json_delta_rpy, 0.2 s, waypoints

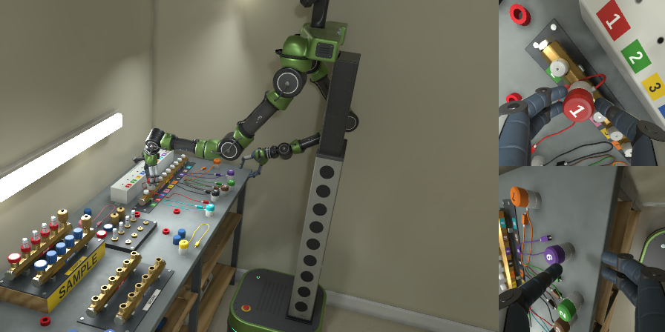R 300 -196 64, 57 0 -82, -81 -17 -56, 50, tips 0 -34 145, 12 33 147, -12 33 147. L 667 184 99, -5 4 -100, 71 -70 -6, 35, tips 0 24 143, 12 -27 146, -12 -29 147. Base. Camera -161 2007 1119, 18 -89 -41, -96 -24 10

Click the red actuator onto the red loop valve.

{"right": {"position": {"x": -0.1, "y": -0.2, "z": -0.1}, "thumb": {"thumb_x": 0.0, "thumb_y": 0.5, "thumb_z": 0.3}, "index": {"index_x": 0.0, "index_y": -0.2, "index_z": 0.1}, "middle": {"middle_x": 0.0, "middle_y": -0.2, "middle_z": 0.1}}, "left": {"position": {"x": -0.3, "y": -0.3, "z": -0.6}, "grip": 0.36, "thumb": {"thumb_x": 0.0, "thumb_y": 7.0, "thumb_z": 2.0}, "index": {"index_x": 0.0, "index_y": -4.9, "index_z": 0.0}, "middle": {"middle_x": 0.0, "middle_y": -3.0, "middle_z": 0.0}}, "base": {"forward": 0.1, "left": -0.1, "turn_left": 0.0}}
